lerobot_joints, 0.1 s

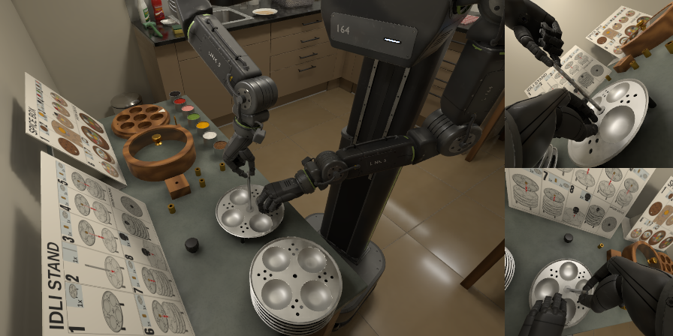R joints 87 27 -121 111 64 -72 140, 416 -84 165, -26 29 -92, 63 -68 -38, 0, tips 13 30 104, 13 47 106, 6 37 55, -8 35 49, -18 34 44. L joints -13 3 -34 94 -21 -19 18, 390 -46 44, 38 -21 -90, -79 44 -43, 0, tips 12 -34 104, 20 -46 105, 5 -47 106, -8 -34 56, -18 -33 50. Torso joints 921. Base. Camera 746 297 632, -50 -55 -67, -72 69 -2
{"right_j1.pos": 87.2, "right_j2.pos": 27.0, "right_j3.pos": -120.6, "right_j4.pos": 110.6, "right_j5.pos": 64.1, "right_j6.pos": -71.9, "right_j7.pos": 139.8, "right_grip.pos": 0, "right_thumb_x.pos": 12.7, "right_thumb_y.pos": 30.0, "right_thumb_z.pos": 104.1, "right_index_x.pos": 13.3, "right_index_y.pos": 47.5, "right_index_z.pos": 105.9, "right_middle_x.pos": 5.7, "right_middle_y.pos": 37.4, "right_middle_z.pos": 55.3, "right_ring_x.pos": -8.4, "right_ring_y.pos": 35.4, "right_ring_z.pos": 48.5, "right_little_x.pos": -18.3, "right_little_y.pos": 34.3, "right_little_z.pos": 44.0, "left_j1.pos": -13.4, "left_j2.pos": 2.9, "left_j3.pos": -34.4, "left_j4.pos": 93.7, "left_j5.pos": -21.2, "left_j6.pos": -19.5, "left_j7.pos": 17.7, "left_grip.pos": 0, "left_thumb_x.pos": 12.4, "left_thumb_y.pos": -33.8, "left_thumb_z.pos": 104.0, "left_index_x.pos": 19.9, "left_index_y.pos": -46.4, "left_index_z.pos": 105.4, "left_middle_x.pos": 5.0, "left_middle_y.pos": -46.6, "left_middle_z.pos": 105.6, "left_ring_x.pos": -8.4, "left_ring_y.pos": -34.1, "left_ring_z.pos": 55.7, "left_little_x.pos": -17.9, "left_little_y.pos": -32.9, "left_little_z.pos": 50.3, "t1.pos": 920.7, "forward.pos": 0.0, "left.pos": 0.0, "turn_left.pos": 0.0}

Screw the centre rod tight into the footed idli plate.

{"right_j1.pos": 87.2, "right_j2.pos": 26.6, "right_j3.pos": -120.6, "right_j4.pos": 110.3, "right_j5.pos": 64.5, "right_j6.pos": -71.9, "right_j7.pos": 139.5, "right_grip.pos": 0, "right_thumb_x.pos": 12.7, "right_thumb_y.pos": 30.4, "right_thumb_z.pos": 104.2, "right_index_x.pos": 13.3, "right_index_y.pos": 46.9, "right_index_z.pos": 105.9, "right_middle_x.pos": 5.7, "right_middle_y.pos": 36.9, "right_middle_z.pos": 55.9, "right_ring_x.pos": -8.6, "right_ring_y.pos": 34.7, "right_ring_z.pos": 49.3, "right_little_x.pos": -18.1, "right_little_y.pos": 34.3, "right_little_z.pos": 43.9, "left_j1.pos": -13.1, "left_j2.pos": 2.8, "left_j3.pos": -34.3, "left_j4.pos": 93.0, "left_j5.pos": -21.1, "left_j6.pos": -19.2, "left_j7.pos": 17.8, "left_grip.pos": 20, "left_thumb_x.pos": 11.4, "left_thumb_y.pos": -17.8, "left_thumb_z.pos": 106.9, "left_index_x.pos": 19.7, "left_index_y.pos": -46.9, "left_index_z.pos": 105.2, "left_middle_x.pos": 5.5, "left_middle_y.pos": -46.5, "left_middle_z.pos": 105.4, "left_ring_x.pos": -8.5, "left_ring_y.pos": -34.4, "left_ring_z.pos": 55.7, "left_little_x.pos": -17.3, "left_little_y.pos": -32.4, "left_little_z.pos": 50.4, "t1.pos": 920.2, "forward.pos": -0.1, "left.pos": -0.1, "turn_left.pos": 0.0}
